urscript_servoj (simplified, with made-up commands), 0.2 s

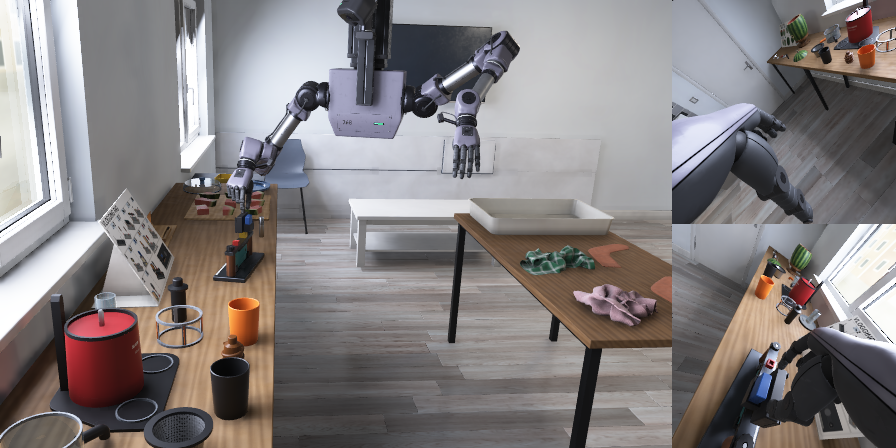R joints -12 36 130 21 -76 28, 422 -370 210, 2 2 -100, 100 -9 2, 28, tips 15 17 124, 23 76 125, 5 44 64, -12 42 57, -28 39 52. L joints -25 133 126 52 -26 88, 517 347 406, 0 0 -100, -100 0 0, 96, tips 15 12 123, 26 -105 124, 5 -106 125, -16 -106 122, -40 -102 103. Torso joints 774. Base. Camera 2341 259 743, -95 -15 -28, -16 99 3
right: servoj([-0.2007, 0.6304, 2.2676, 0.3719, -1.3336, 0.4946])
right: rq_move(180)
right: set_thumb([0.015, 0.017, 0.124])
right: set_index([0.023, 0.076, 0.125])
right: set_middle([0.005, 0.044, 0.064])
right: set_ring([-0.012, 0.042, 0.057])
right: set_little([-0.028, 0.039, 0.052])
left: servoj([-0.4414, 2.3172, 2.2038, 0.9023, -0.4490, 1.5273])
left: rq_move(0)
left: set_thumb([0.015, 0.012, 0.123])
left: set_index([0.026, -0.105, 0.124])
left: set_middle([0.005, -0.106, 0.125])
left: set_ring([-0.016, -0.106, 0.122])
left: set_little([-0.040, -0.102, 0.103])
set_torso([0.774])
set_base([0.000, 0.000, 0.0000])

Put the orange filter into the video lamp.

right: servoj([-0.1826, 0.6910, 2.2566, 0.3236, -1.3909, 0.6801])
right: rq_move(164)
right: set_thumb([0.015, 0.013, 0.124])
right: set_index([0.024, 0.079, 0.125])
right: set_middle([0.005, 0.043, 0.071])
right: set_ring([-0.012, 0.041, 0.062])
right: set_little([-0.028, 0.039, 0.057])
set_base([0.000, 0.000, 0.0002])
